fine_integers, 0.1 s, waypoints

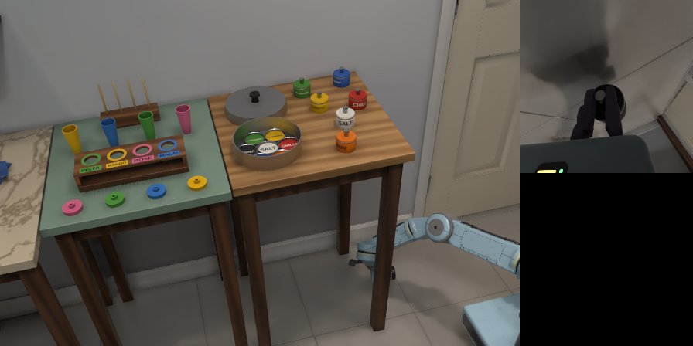R 603 302 63, 17 -37 -92, 94 -23 26, 14. Base. Camera -742 950 1798, 77 -11 -63, -21 -97 -8
60258,30198,6262,21851,16457,-1248,1444,0,0,0

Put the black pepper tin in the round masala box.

59322,26144,11245,21733,16633,-1239,0,-7,-9,-1
